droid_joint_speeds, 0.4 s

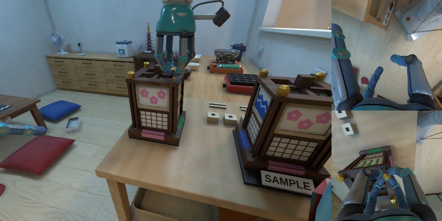R joints 103 77 -107 119 102 -67 -14, 399 -306 220, 1 0 -100, 34 94 0, 11, tips 0 -12 122, 12 0 123, 0 13 122, -12 0 123. L joints 75 38 -78 105 -101 71 -86, 415 60 125, 4 -20 -98, -98 -21 0, 27, tips 0 20 123, 96 0 108, 0 -20 123, -96 0 108. Torso joints 474. Base. Head -41 30. Camera 145 -59 313, 66 -57 -50, -65 -76 0

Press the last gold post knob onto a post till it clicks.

[-0.01, -0.01, 0.00, 0.00, -0.01, 0.01, 0.01, 1.00, 0.000, 0.000, 0.000, 0.000, 0.000, 0.000, 0.000, 0.000, 0.000, 0.000, 0.000, 0.000, 0.00, 0.00, 0.00, 0.00, 0.00, 0.00, 0.00, 0.78, 0.000, 0.000, 0.000, 0.000, 0.000, 0.000, 0.000, 0.000, 0.000, 0.000, 0.000, 0.000, 0.000, 0.000, 0.000, 0.000, 0.00, 0.00]
